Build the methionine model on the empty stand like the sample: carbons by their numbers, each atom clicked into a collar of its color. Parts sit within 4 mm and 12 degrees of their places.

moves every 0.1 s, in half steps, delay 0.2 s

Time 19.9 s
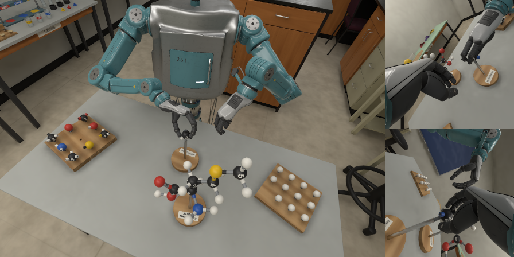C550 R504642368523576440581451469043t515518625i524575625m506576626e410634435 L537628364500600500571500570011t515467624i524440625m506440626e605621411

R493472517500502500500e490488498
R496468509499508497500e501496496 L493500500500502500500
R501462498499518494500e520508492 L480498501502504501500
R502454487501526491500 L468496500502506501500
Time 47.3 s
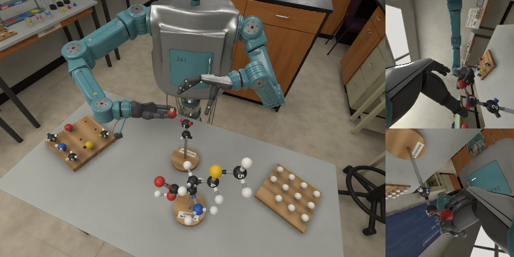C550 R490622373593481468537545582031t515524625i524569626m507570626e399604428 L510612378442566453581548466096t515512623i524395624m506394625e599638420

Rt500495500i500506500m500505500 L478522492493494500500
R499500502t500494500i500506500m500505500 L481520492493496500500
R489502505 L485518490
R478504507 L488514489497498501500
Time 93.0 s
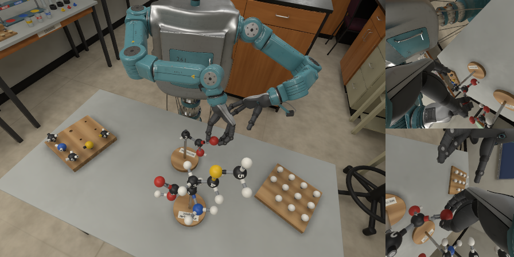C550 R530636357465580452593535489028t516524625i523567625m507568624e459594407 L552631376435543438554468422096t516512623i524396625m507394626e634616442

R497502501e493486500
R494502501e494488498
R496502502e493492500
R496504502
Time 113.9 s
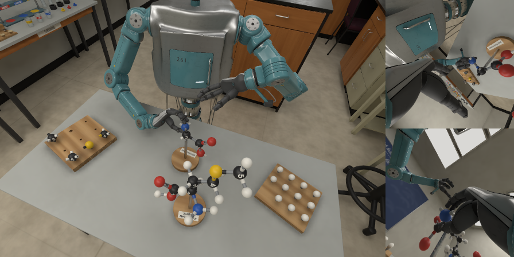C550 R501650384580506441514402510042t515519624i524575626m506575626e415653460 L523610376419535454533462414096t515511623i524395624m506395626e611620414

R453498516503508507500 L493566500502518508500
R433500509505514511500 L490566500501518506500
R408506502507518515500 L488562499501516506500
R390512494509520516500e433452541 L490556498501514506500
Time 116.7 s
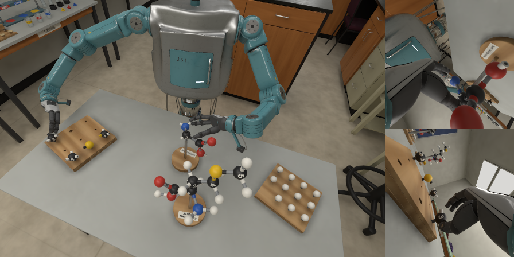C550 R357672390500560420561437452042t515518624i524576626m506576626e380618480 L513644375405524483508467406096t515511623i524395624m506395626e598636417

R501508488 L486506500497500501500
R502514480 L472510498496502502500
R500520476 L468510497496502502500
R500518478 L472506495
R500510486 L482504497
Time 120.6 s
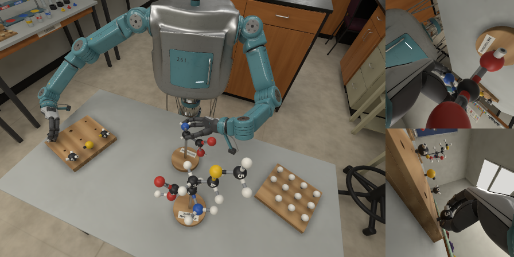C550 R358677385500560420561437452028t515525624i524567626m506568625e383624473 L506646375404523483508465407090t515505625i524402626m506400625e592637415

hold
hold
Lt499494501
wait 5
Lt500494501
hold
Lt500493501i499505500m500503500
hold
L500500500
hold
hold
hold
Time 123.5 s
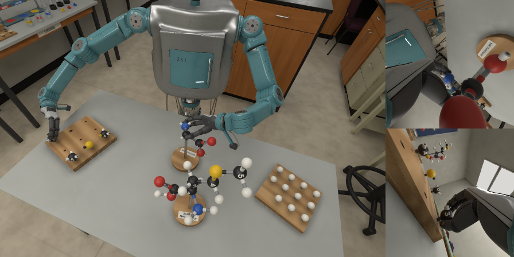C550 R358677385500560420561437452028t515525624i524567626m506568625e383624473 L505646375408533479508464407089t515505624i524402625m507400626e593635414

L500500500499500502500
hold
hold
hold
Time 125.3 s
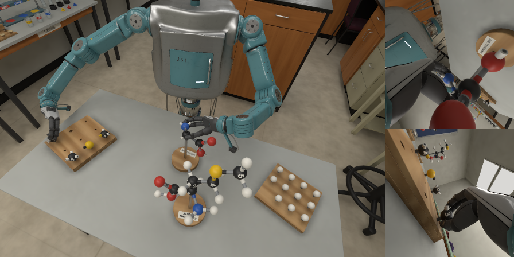C550 R358677385500560420561437452028t514525625i524568626m506569626e383624473 L505646374405526482508464407089t515505624i524402625m506400626e593636415

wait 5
Li499505501
hold
Rt501508498m500497499
hold
hold
hold
hold
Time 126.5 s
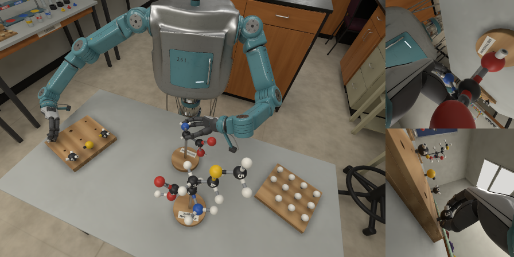C550 R358677385500560420561437452028t514525624i524568626m506569626e383624473 L505646375405526482508464407089t515506624i524402626m506400626e593636415

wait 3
Lt500491502i499506501m500504500
Lt501478502i499513501m500510500
Lt501463500i499520501m500518499
Lt502458499i498522501m500520499
Lt502458498i498523501m500520499
hold
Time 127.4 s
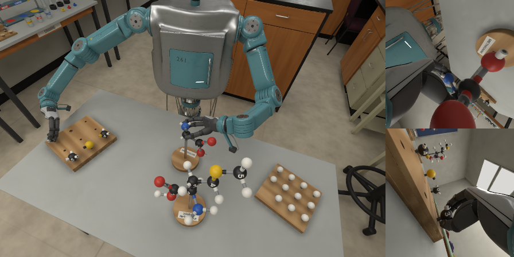C550 R358677385500560420561437452028t514525624i524568626m506569626e383624473 L505646374405526481508464407087t515504625i524403626m506402626e593636415

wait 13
Li497523501
hold
Lm501519499
hold
hold
hold
hold
hold
hold
hold
hold
hold
hold
Rt502508498
hold
Lt503460498
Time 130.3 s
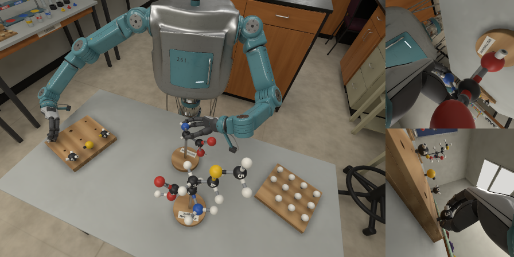C550 R358677385500560420561437452028t514525624i524568626m506569626e383624473 L505646374405526482508464407085t514503625i524404626m506403626e593636415

hold
hold
Lm501519499
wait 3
R500496500 Lt502461498i497521500m501518499
R500476500 Lt501481501i498510501m501509500
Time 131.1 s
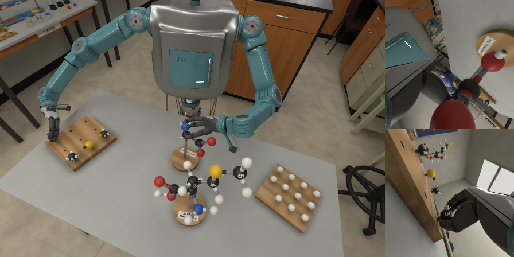C550 R358677385500560420561437452028t515525624i524568626m506569625e383624473 L505646374405526482508464407085t515503625i524404626m506403626e593636415

R502454497 Lt500501500i500500501m500500501
R519438484501500498500 Li500499500m500499500
R540430467501500496500 Lt500501500i500499500m500498500
R566430451501498496500t500507499i500495499 Lt500501501i500498500m500498500
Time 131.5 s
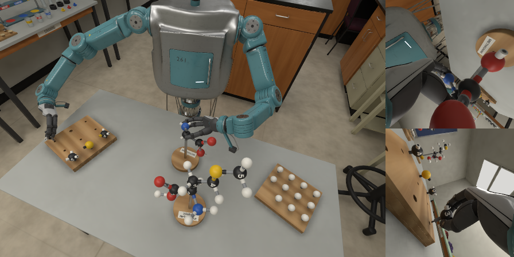C550 R358670384500560420561437452028t515525624i524568626m506569625e381620476 L505646375405527482508464407089t515506624i524403626m506402626e593636415

R587432438501498496500 Lt500502500i500497500m500497500
R602438434501498496500 Lt500504499i500494499m500494500
R610444435501498496500 L503500499t501504499m500495499
R615448439 L513496502i499496499
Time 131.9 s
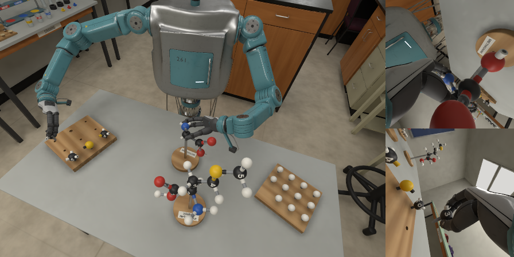C550 R373656373502561421559435452028t515525624i525567626m506569625e377610480 L505646374405526482508464407094t515508624i524400626m506399626e593636415

R619452444499496497500 L525492505
R621452448499496497500 L533490508501498498500
R623452452499496497500 L532488510504498498500
R624452457501496498500 L529484515507494493500
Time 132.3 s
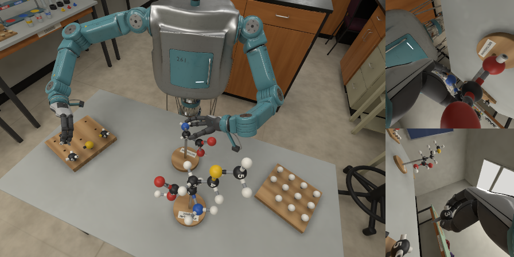C550 R397646360505562421559435452028t515525624i525567626m506569625e377609477 L509645375405527481508464407096t515512623i524395624m506395625e595636416

R627454461501496498500 L525476524514488487500e538486509
R628452467499496497500 L522464532520482482500e541478507
R628452474498496499500 L521450536525478478500
R627450481500494500500 L519434540530472474500
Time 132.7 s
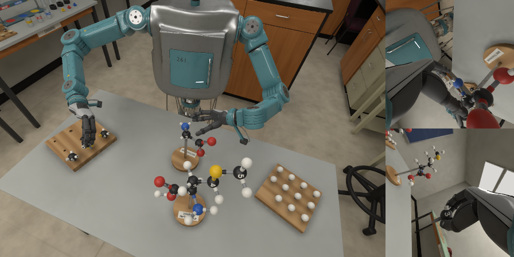C550 R423636351507562422559434453028t515525624i525567626m506569625e379612467 L515641379409535477512470405096t515512623i524395624m506395625e601635418

R628450487500494500500 L516422540532466471500
R629450492500494500500 L514416536534462472500
R629452500500494500500 L514414529535460473500
R629452511497494501500 L511414520537458475500
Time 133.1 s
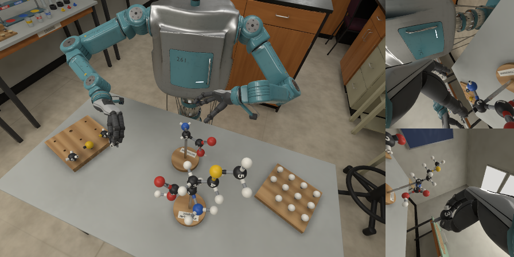C550 R450626347510562422561434456028t515525624i525567626m506569625e383612453 L519628387424556468529486405096t515512623i524395624m506395625e609627417

R629454521497494501500 L508416513536456476500
R625458533497494501500 L507420505535456481500
R625466545496492502500 L507424497534454482500
R616482561494490501500 L504428488534452482500e491430474
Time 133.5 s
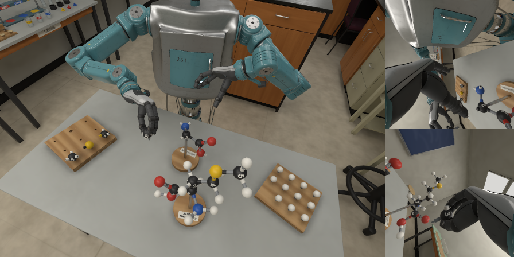C550 R477616350513561422563434459028t515525624i525567626m506569625e394616438 L522611390447577465556501417096t515512623i524395624m506395625e611614411

R602502571493490503500 L502432480533452484500
R573530567494492501500 L501444474530456489500
R545550555496494502500 L501458471526460491500
R520560534496496502500t502508498 L498472474522468493500
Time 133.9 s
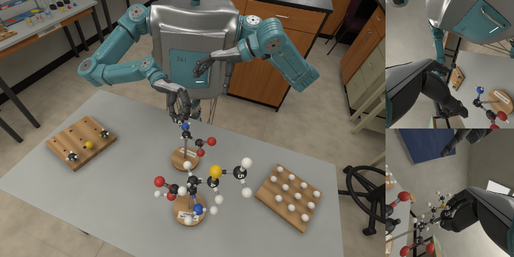C550 R501613363517558420566433466028t515525624i525567626m506569625e407621428 L524597388468590470581509442096t515512623i524395624m506395625e608600406

R506554516 L498484482515474496500
R498536506500498500500 L501494488507486497500
hold
L500500500500500500500
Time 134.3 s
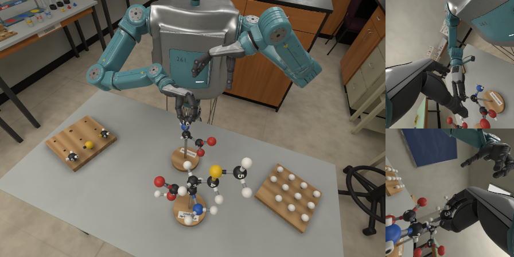C550 R505625369519557420568433469028t515525624i525567626m506569625e411631432 L524592383478595477592512462096t515512623i524395624m506395625e606593403

hold
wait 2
R501502498
R499504497
hold
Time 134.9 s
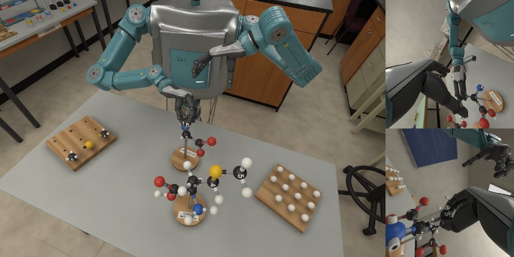C550 R504625369519557420568433469028t515525624i525567626m506569625e410632433 L524591383478595477592512463096t515512623i524395624m506395625e606593403

R498504499
R500504500
R500506500
R502508501
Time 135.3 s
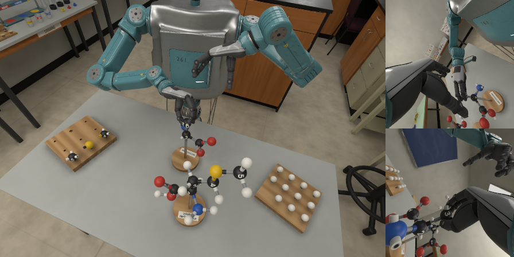C550 R504626369519557420568433469028t515525624i525567626m506569625e410632434 L524591383478595477592512463096t515512623i524395624m506395625e606593403

R500510500
R500508500
hold
hold
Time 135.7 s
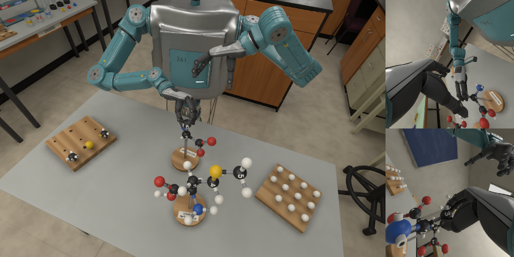C550 R504628369519557420568433469028t515525624i525567626m506569625e410633434 L524591383478595477592512463096t515512623i524395624m506395625e606593403

R500500500
hold
Rt500507498
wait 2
Rt500504499i499497499m500499499 Lt500495501i500505501m500506500
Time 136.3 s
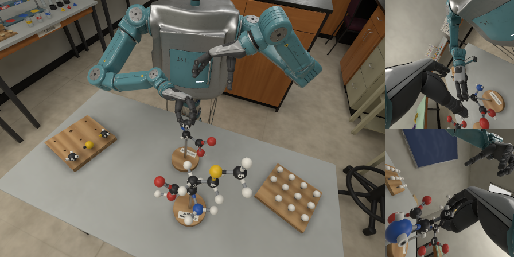C550 R504628369519557420568433469028t515525624i525567626m506569625e410634435 L524591383478595477592512463096t515512623i524395624m506395625e606593403

Rt501500500i500501500m500500501 Lt500490501i500511501m500512500
Rt500499500m500501500 Lt500488501i500512500m500512500
Rt500498500i500502500m500502500 Lt500487500i500511500m501512500
Rt500498500i500502500m500503499 Lt500488500i500511500m501512500
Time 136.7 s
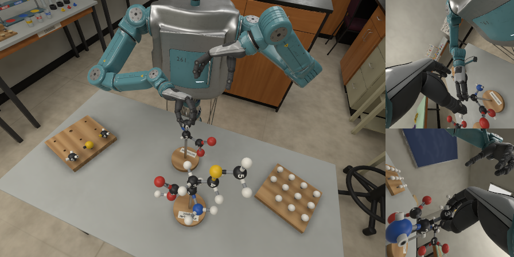C550 R504628369519557420568433469030t515524624i525568626m506569626e410634435 L524591383478595477592512463087t516505624i523403626m506403625e606593403

Rt500497500i500503500m500503500 Lt500488500i500512500m500512500
Rt500495500i500508500m500505500 Lt500487500i500511500m500512500
Ri499506499 Lt500489500i500511500m500512500
Lt500490500i500512500m500512500
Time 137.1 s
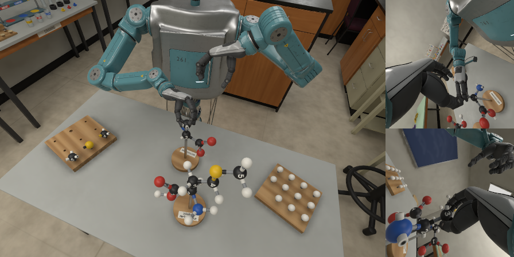C550 R504628369519557420568433469035t515521624i525571626m506572625e410634435 L524591383478595477592512463057t516490624i523418625m506418625e606593403

Lt500491500i500512500m500512500
Lt500491500i500513500m500512500
Lt500490500i500506500m500505500
Lt500490500i500506500m500505500
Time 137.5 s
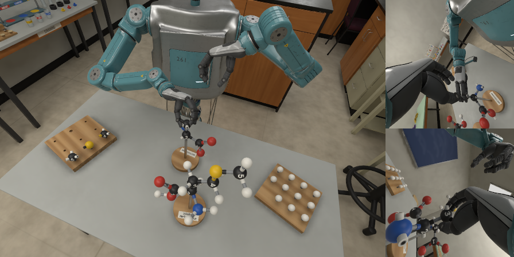C550 R504628369519557420568433469043t515518624i524576625m507576625e410634435 L524591383478595477592512463030t515477625i523432626m507433625e606593403

Lt500496499i500504499m500503499
Lt501486495i499511497m499510497
Lt500499500i500501500m500501500
Lt501489497i499504499m500504499
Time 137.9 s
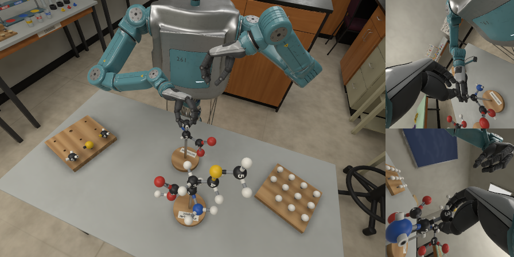C550 R504628369519557420568433469043t515518624i524576625m507576625e410634435 L524591383478595477592512463013t516468624i523440625m507439625e606593403

Lt499506502i501496501m500497501
R498496506e495494497 Lt500499500i500501500m500501500
R496490517 Lt499506502i501497501m500497501
R496484524 L500500500
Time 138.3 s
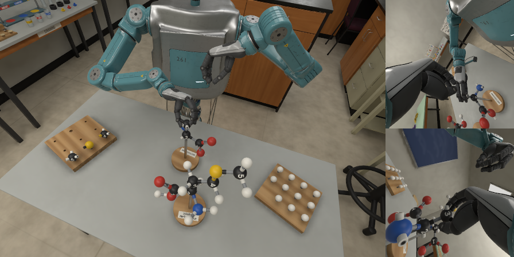C550 R504628369519557420568433469043t515518624i524576625m507576625e410634435 L524591383478595477592512463005t516463623i523443625m506442624e606593403

R493480527
R491476523503502507500
R487472518508504513500 Li500499500
R480466511511506520500
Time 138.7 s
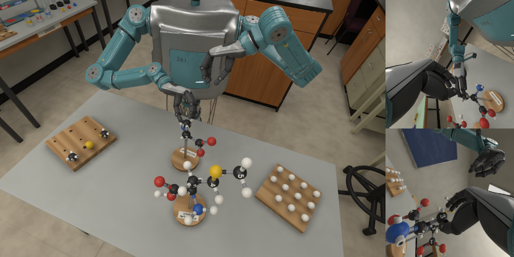C550 R503624374519557420568434469043t515518624i524576625m507576625e409632435 L524591383478595477592512463011t515466624i524441625m506440625e606593403

R471464504513508526500
R453468494518508534500
R434476486525510541500
R415486482530510545500 L495504497503498499500
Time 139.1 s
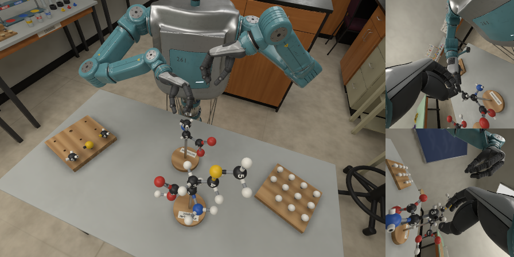C550 R498618376505565425576448460043t515518624i524576625m507576625e407623428 L524592383478595477592512463012t515466624i524440625m506440625e606593403

R399498484534508546500e457414506 L488512489506498495500
R389512489535504544500e452428523 L478520482508496491500
R381526493539502542500 L470526477510496490500
R380538502541500538500 L466532472511496491500
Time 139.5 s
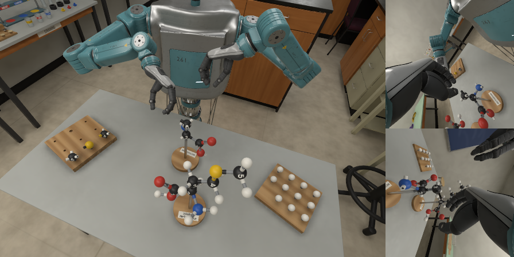C550 R478616373478577440584484448043t515518624i524576625m507576625e401605426 L523593382481596480593511464012t515466624i524440625m506440625e604593403

R379548509543498537500 L461536468511496491500
R383558518544494531500 L460542467511494491500
R389568527546492525500 L460542467511494491500
R396578535545492519500 L464542468511496491500
